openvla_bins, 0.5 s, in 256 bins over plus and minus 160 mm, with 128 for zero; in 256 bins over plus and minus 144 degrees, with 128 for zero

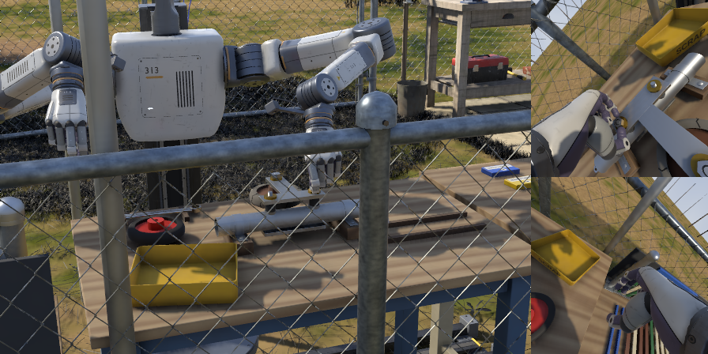R -368 -38 1507, 2 95 31, 17 31 -94, 48, tips 15 15 124, 24 78 125, 6 79 125, -10 40 66, -21 39 60. L 107 31 1647, 3 95 32, -2 -32 95, 11, tips 17 -28 106, 17 -65 108, 6 -43 71, -10 -40 63, -22 -41 56. Base. Camera 651, -2 -95 -31

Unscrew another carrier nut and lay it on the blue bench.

128 128 128 128 128 128 129 128 128 128 128 128 128 128 128 128 128 128 128 128 128 128 127 128 126 129 162 139 29 128 128 128 128 128 128 128 128 130 128 128 130 129 130 130 128 128 128
